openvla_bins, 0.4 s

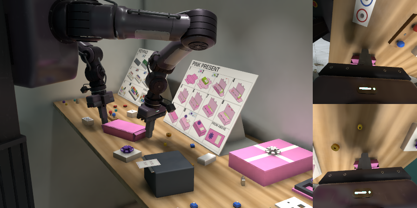R -29 114 1273, -13 91 39, -65 22 -73, 0. L -218 74 1427, 17 97 15, 65 -23 73, 0. Base. Camera 1265, -2 -96 -27

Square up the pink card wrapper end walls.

114 122 138 128 128 128 0 141 128 116 127 127 130 0 128 128 128
